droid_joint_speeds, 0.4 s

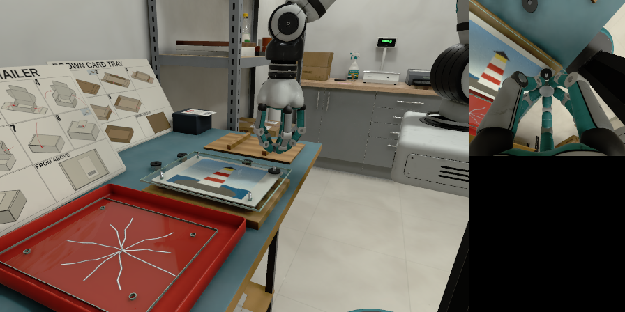R joints -26 6 131 0 44 -141, 402 171 109, 0 0 -100, -98 22 0, 21, tips 0 -19 146, 17 -6 145, 10 15 145, -11 15 146, -18 -6 145. Torso joints 662. Base. Camera 168 779 315, 46 -82 -34, -87 -50 3

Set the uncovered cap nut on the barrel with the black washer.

[0.00, 0.07, 0.02, 0.00, -0.09, -0.02, 0.96, 0.000, 0.000, 0.000, 0.000, 0.000, 0.000, 0.000, 0.000, 0.000, 0.000, 0.000, 0.000, -0.001, -0.003, 0.000, 0.000, 0.000, 0.000, 0.000]
